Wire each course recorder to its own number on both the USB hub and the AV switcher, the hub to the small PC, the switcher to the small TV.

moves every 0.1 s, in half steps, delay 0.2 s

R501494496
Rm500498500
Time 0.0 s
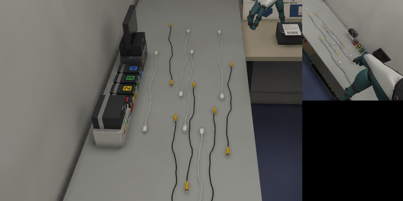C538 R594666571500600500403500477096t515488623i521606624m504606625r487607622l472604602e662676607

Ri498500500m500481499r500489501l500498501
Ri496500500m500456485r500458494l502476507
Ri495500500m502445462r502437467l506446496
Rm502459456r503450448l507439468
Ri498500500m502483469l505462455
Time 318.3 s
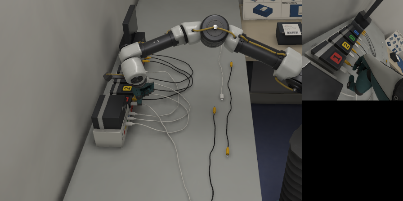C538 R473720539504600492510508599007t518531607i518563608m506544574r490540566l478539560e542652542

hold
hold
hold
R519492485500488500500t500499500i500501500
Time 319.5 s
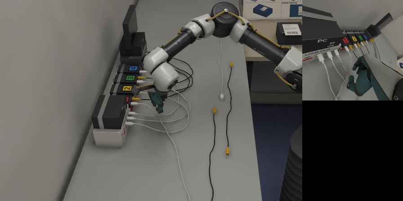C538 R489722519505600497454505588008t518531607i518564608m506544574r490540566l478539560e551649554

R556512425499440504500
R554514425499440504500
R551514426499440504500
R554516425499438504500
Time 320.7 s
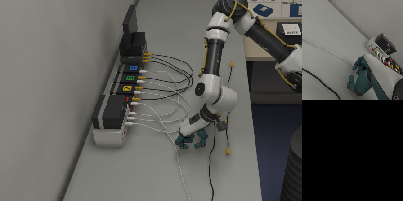C538 R516733479500600499400500495008t518531607i518564608m506544574r490540566l478539560e554634541

R502496501498500499500
hold
hold
hold
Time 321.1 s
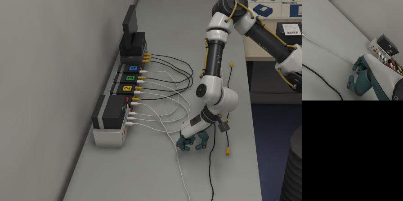C538 R516733479500600498400500495008t518531607i518564608m506544574r490540566l478539560e553635542

B502502500
B509508500
B519516500
B529524500
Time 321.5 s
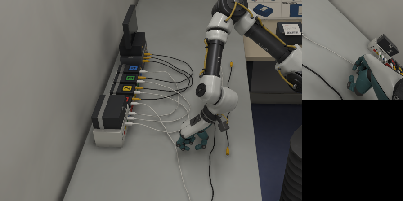C538 R516733478500600497400500495008t518531607i518564608m506544574r490540566l478539560e553634540

B537531500
B543536501
B546538501
B546538501
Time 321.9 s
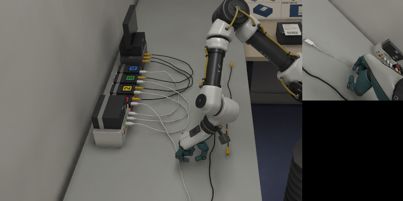C538 R514733459500600498400500495008t518531607i518564608m506544574r490540566l478539560e551634521

B543535500
B539532500
B532526500
B523519500
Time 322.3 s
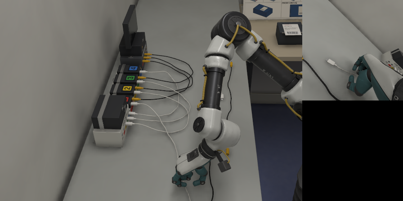C538 R510733433500600498400500495008t518531607i518564608m506544574r490540566l478539560e548635500

B512510500
hold
hold
hold
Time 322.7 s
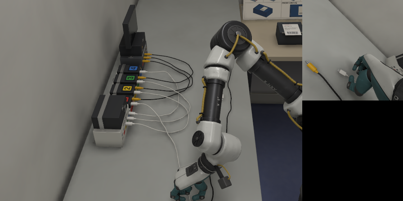C538 R509733428500600498400500495008t518531607i518564608m506544574r490540566l478539560e547636493

hold
hold
hold
hold
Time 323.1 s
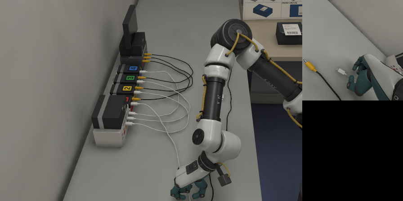C538 R509733428500600498400500495008t518531607i518564608m506544574r490540566l478539560e547634491

hold
hold
hold
hold
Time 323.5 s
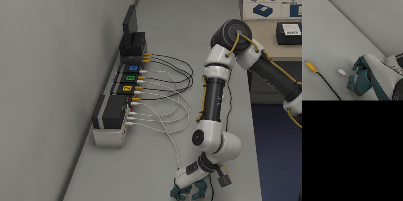C538 R509733428500600498400500495008t518531607i518564608m506544574r490540566l478539560e547635491

hold
R506514494500498500500
R507530490502494501500
R510536489502494501500
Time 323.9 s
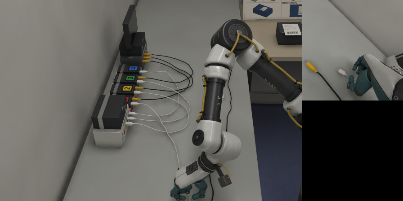C538 R509734428500600498400500494008t518531607i518564608m506544574r490540566l478539560e547634490

R507530492
R505516497
hold
hold
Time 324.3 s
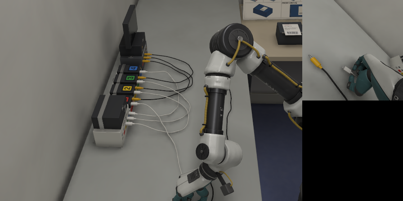C538 R510740426500600499400500492008t518531607i518563608m506544574r490540566l478539560e545631479

Rt500505500i501495500
hold
Ri500495500
Ri500495500
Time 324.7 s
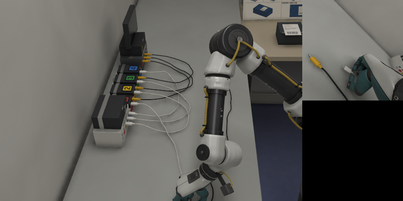C538 R510740426500600498400500492001t518535607i519559608m506544574r490540566l478539560e545631479

R503498499
Rt500501500i501496501
Rt500502500i501496500
Rt500503500i501496500
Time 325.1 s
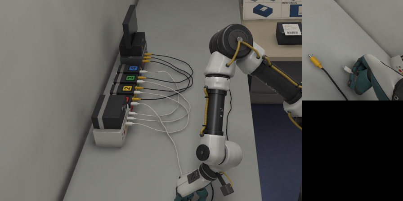C538 R510740426500600498400500492000t518536607i519555608m507544574r490540566l478539560e545631479

Rt500499500i499500500
R504500499500498500500t500504498i500496498m500500499r500500499l501501499
Rm500500498r500500498l501501498
Rm500500497r500500497
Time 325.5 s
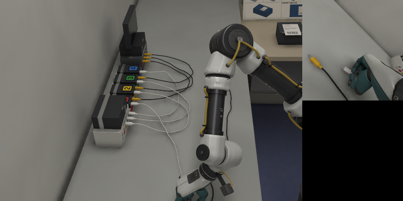C538 R510740426500600498400500491000t518537606i519553607m507544573r490540565l479539559e544631479

R503498499m500500497r500500497l500500498
Rl500500498
hold
hold
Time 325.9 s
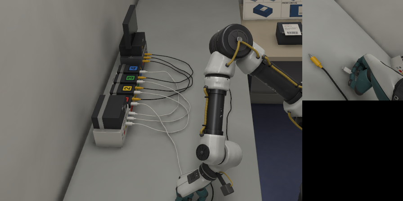C538 R510740426500600498400500491000t518537606i519552607m507544570r490540562l479540556e544631480

R503492499
R501486503500502500500
R497474516503512503500i501496498m500500501r500500501l500500501
R489466534507524504500
R482464555509538505500
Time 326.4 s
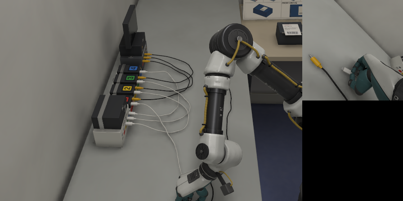C538 R510738427500600499400500494000t517537606i519552607m507544570r490540562l479540556e545632483

R475470572510550503500t501505498
R472478581510556501500t501505497i501495497m500500499
R471480583511560499500t501506497r500500499l501500499
R471482583511560497500i501494497
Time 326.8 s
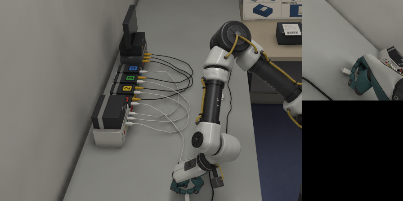C538 R505733441499600505403497524000t518537606i520552607m507544571r490540563l478540557e546640496

R469484583509560499500t501507496i501493496
R469488583507560498500t501508496
R469488583507560498500t501509495i500492495
R467488584507560498500
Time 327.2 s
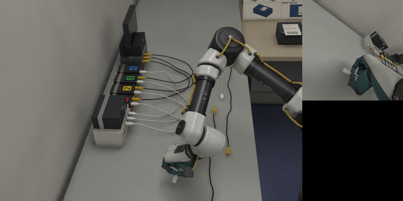C538 R499730457504599510420497560000t518538606i522551608m507544570r490540562l479540556e545652505

R466490586506560500500
R464492585504560501500t502510494i501490494m500500499r500501499
R464492587502560501500
R461492588499560502500t502512493i502489493l500500499
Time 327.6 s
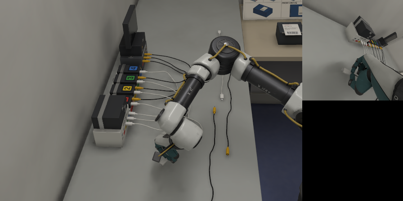C538 R492729474509599510451496587000t517538606i520552608m507544570r490541562l479540556e544662510

R461494588499560504500
R459496590498558506500t503513492i503488492m500500499r500500499
R455496586498554508500t503514492l500501499
R455502569495542509500m500500498r500501498l500501498
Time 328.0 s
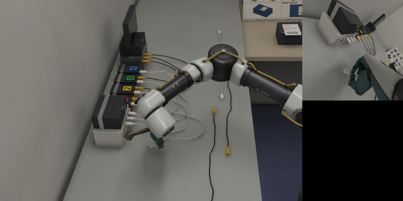C538 R485729489511599505485497599000t517538606i519551608m507544569r490541561l479540555e544666511

R461504548494528511500t503515491i503487491m500500497r500501497
R477500524498514508500t503516491i503486491l500501498
R493496508t503516490i503486490m500501498
Rt503515491m500501498r499501498l500501498
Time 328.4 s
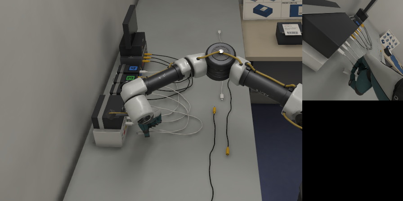C538 R476730501506600499512500599000t517538606i519551608m507544566r490542559l478541553e542663507

Rt503516491
Rm500500498
hold
hold
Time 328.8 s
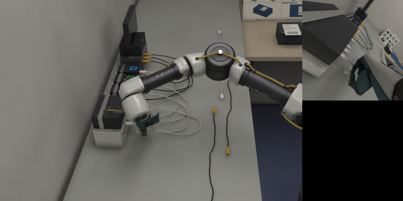C538 R475730502506600499513500599000t517538607i519552608m507545563r489543557l478542551e541663507

R492496506503508499500
R479494508507518498500
R468490507511522499500t503517489i503484488
R472492503509520499500
R478492503504514499500t504520487i504482486
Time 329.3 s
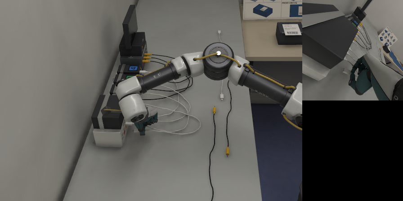C538 R472730503507600502520497598000t517538607i519552608m507545563r489543556l478542551e536658497

R487494502502506501500t504522484i504480483
R496494501t504519488i504483487m500501499r500501499l500500499
R502496501t503515491i503486490
hold
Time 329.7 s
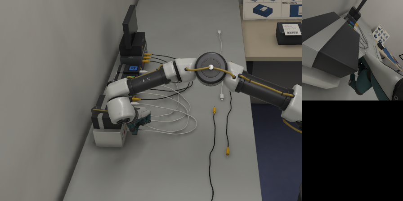C538 R468729503508600505528493596000t517538607i519552608m507545563r489543556l478542551e533658489

hold
R504496501
R501496503
R499496502
hold
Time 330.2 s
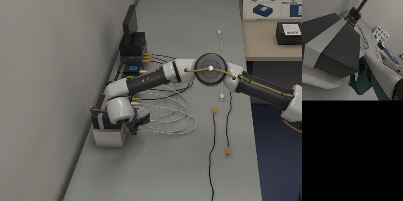C538 R467729504507600505528493596000t516538607i519552608m507545562r490544556l478542550e532658489

R500496500
R500494500
R499494502
R497496501500500500500t504517489i504484488m500500501
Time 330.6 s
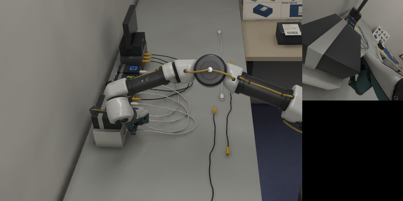C538 R466729504508600505528493596000t516538607i519552608m507545562r490544556l478542550e532659488

Rt504520487i504482486
R500496500t505523484i505480483
Rt505525481i506477480
Rt506527478i507475477
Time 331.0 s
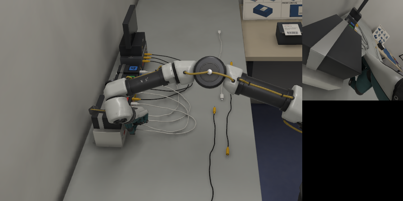C538 R466729504508600505528493596000t516538607i519552608m507545563r490544556l478542550e531659487

Rt506529475i507474474
R497496501
R494496500i507473474
R492494499t507529475
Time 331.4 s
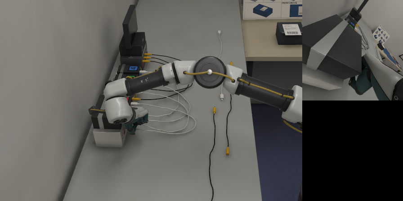C538 R466729504508600505528493596000t516539607i519552608m507545563r490544556l478542550e531659487

R492494499
R491496501
R491496501
R489496501
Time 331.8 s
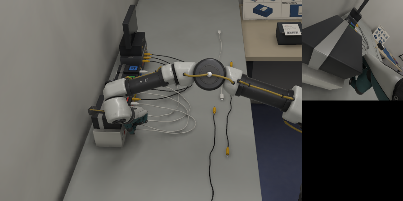C538 R465729504508600505528493596000t516541607i519553609m507546563r490544556l478542550e531660485

Ri508471473
R489494501
R489494501
R492494499
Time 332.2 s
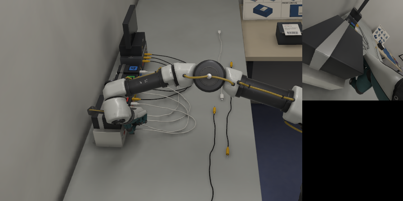C538 R465729504508600505528493596000t516541607i519554609m507546563r490544556l478542550e530661484

R492494499
hold
hold
R500496500
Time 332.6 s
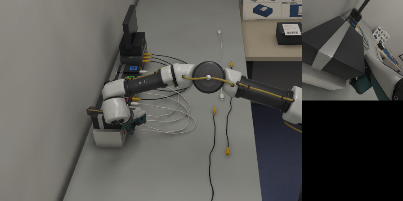C538 R464729504508600505528493596000t515541607i519554609m507546563r490544556l478542550e530661484

R500494500t507527476i507472474l500500501
R503494499t506520484i506478481m500500502r500499502l501500501
R505494497t503505495i502494494m500497505r500498506l501499503
R505494497t502492499i499507498m499498509r501496507l501498507
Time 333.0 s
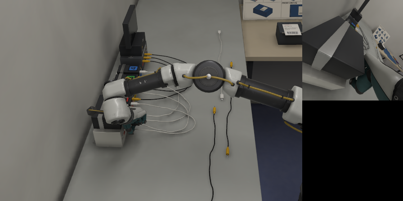C538 R464729504508600505528493596000t516541607i519554609m507545563r490543556l478542551e530660485

Rt502490500i499510499m499500506r500498507l500498505
R506494500t501489501i498510500m500501506r500499505
Ri499505501m500500502r500500502l500500502
R510492501t500499500i500501500m500500502r500500501
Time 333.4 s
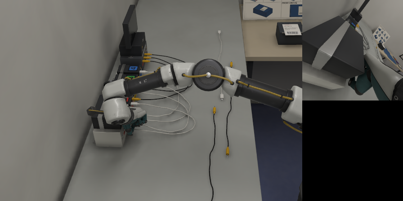C538 R464729503508600505528493596006t518532606i518562607m506544572r490540565l478539557e531660485

R508490501i500499500m500500501r500500501l501500502
R509484499t500502500i500499500
R511474499
R521458499
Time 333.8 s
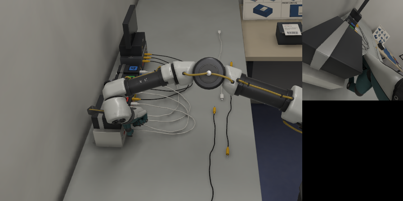C538 R465728503508600505528493596008t518530606i518563607m506544574r490540566l478539559e531659486

R530448497
R526460498
hold
hold
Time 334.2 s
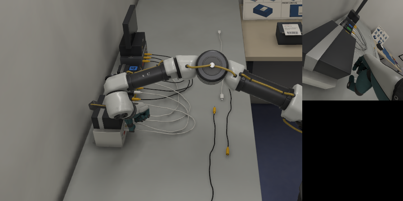C538 R469720503507600505528493596007t518531606i518563608m506544574r490540566l479539559e535654491

R503498499
hold
R514494494499504502500
R533492483501512504500
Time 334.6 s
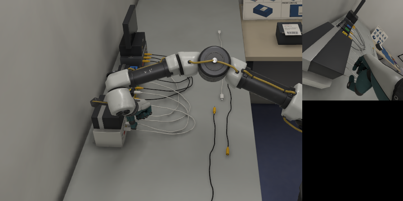C538 R469720503508600505528493596007t518531606i518563608m506544574r490540566l479539559e535654491

R552494468502524507500
R566498458503534511500
R573504450505540512500
R575508449505542512500
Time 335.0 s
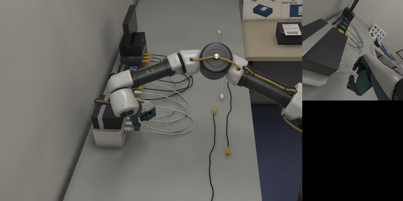C538 R475720498505600505538493592007t518531606i518563608m506544574r490540566l479539559e538653496

R576510447505542512500
R573510448505542512500
R572510447507542511500
R572512446508542509500
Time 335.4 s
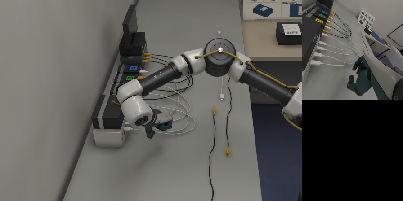C538 R489722488497600508563495578007t518531606i518563608m506544574r490540566l479539559e540655501

R572514446508542509500
R572514446508544509500
R575516442510546509500
R576516440512546508500
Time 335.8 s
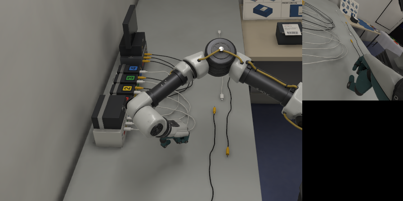C538 R504725476493598517584497553007t518531606i518563608m506544574r490540566l479539559e540656502

R579518437512548508500
R580522433513552506500
R577524439513550506500
R565524447511542504500
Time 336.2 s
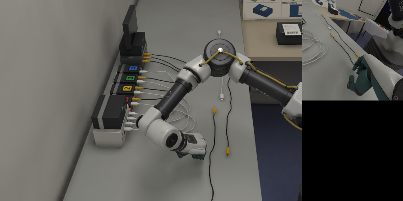C538 R517729466494596526596499528007t518531606i518563608m506544574r490540566l479539559e539654499

R545516464508528502500
R523508480
hold
hold
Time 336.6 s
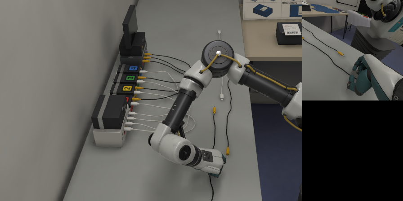C538 R528733457499594535600500503007t518531606i518563608m506544574r490540566l479539559e537653495

R502498501
hold
hold
B499499499
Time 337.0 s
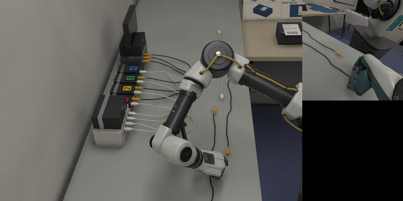C538 R528733457499594534600500503007t518531606i518563608m506544574r490540566l479539559e537653495

B494495496
B488489492
B482483489
B476478485
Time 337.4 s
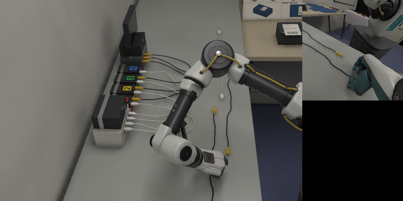C538 R529733460500594535600500502007t518531606i518563608m506544574r490540566l479539559e538653499

B471473482
B467471479
B465469478
B464468477
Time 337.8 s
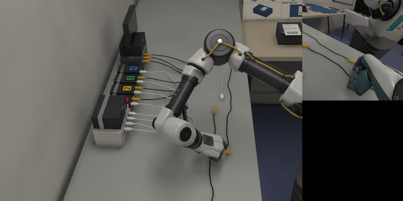C538 R531733482501594534600500497007t518531606i518563608m506544574r490540566l479539559e543653520

B465468478
B466470479
B469473481
B473476483
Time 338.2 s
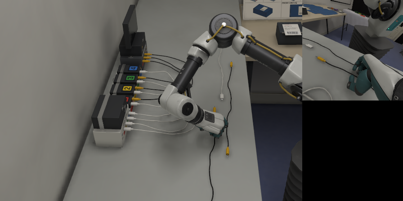C538 R537733509504594534600500490007t518531606i518563608m506544574r490540566l479539559e550653545

B478480485
B484485489
B491491494
hold
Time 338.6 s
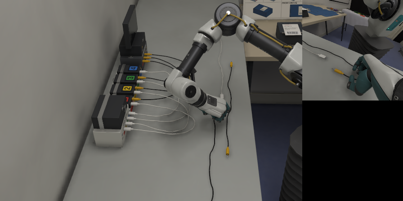C538 R542733528505594534599500486007t518531606i518563608m506544574r490540566l479539559e556653562

hold
B500500500
hold
hold
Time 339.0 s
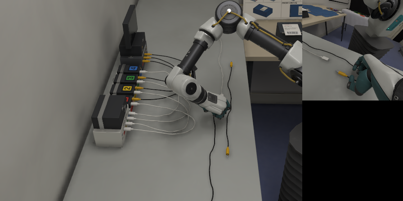C538 R541733527505594534599500486007t518531606i518563608m506544574r490540566l479539559e557653563

hold
hold
hold
hold
